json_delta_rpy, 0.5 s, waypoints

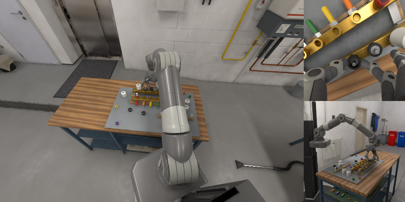R 723 -167 110, -2 1 -100, 89 46 -1, 29, tips 0 -27 175, 30 95 176, 0 25 177, -30 96 176. Base. Head -22 51. Camera 11 127 861, 59 -24 -77, -38 -92 0

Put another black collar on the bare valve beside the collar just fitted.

{"arm": {"position": {"x": 0.0, "y": -0.1, "z": -6.7}, "grip": 0.09, "thumb": {"thumb_x": 0.0, "thumb_y": 18.3, "thumb_z": -6.6}, "index": {"index_x": 0.0, "index_y": -0.4, "index_z": 0.2}, "middle": {"middle_x": 0.0, "middle_y": -27.1, "middle_z": -11.0}, "ring": {"ring_x": 0.0, "ring_y": -0.1, "ring_z": 0.1}}, "base": {"forward": 0.2, "left": 0.0, "turn_left": 0.0}}
